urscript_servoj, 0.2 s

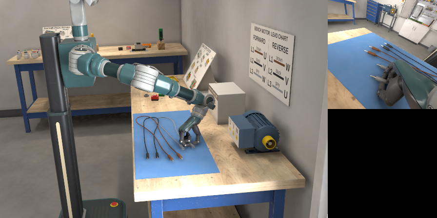R joints 82 38 -113 62 -92 103 17, 527 -363 817, 8 -32 -94, -97 -25 1, 1, tips 18 34 105, 19 57 107, 6 43 73, -10 40 65, -21 39 59. Torso joints 687. Base. Camera 299 -1788 1502, 8 94 -33, 99 -9 -4
servoj([1.4354, 0.6552, -1.9676, 1.0890, -1.6051, 1.8018, 0.3021])
rq_move(252)
set_thumb([0.018, 0.034, 0.105])
set_index([0.019, 0.057, 0.107])
set_middle([0.006, 0.043, 0.073])
set_ring([-0.010, 0.040, 0.065])
set_little([-0.021, 0.039, 0.059])
set_torso([0.687])
set_base([0.000, 0.000, 0.0000])

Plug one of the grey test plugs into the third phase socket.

servoj([1.4374, 0.6546, -1.9677, 1.0897, -1.6042, 1.8054, 0.3026])
rq_move(255)
set_thumb([0.019, 0.047, 0.099])
set_index([0.021, 0.045, 0.099])
set_middle([0.006, 0.043, 0.070])
set_ring([-0.010, 0.040, 0.062])
set_little([-0.020, 0.039, 0.056])
set_base([0.000, 0.000, -0.0002])
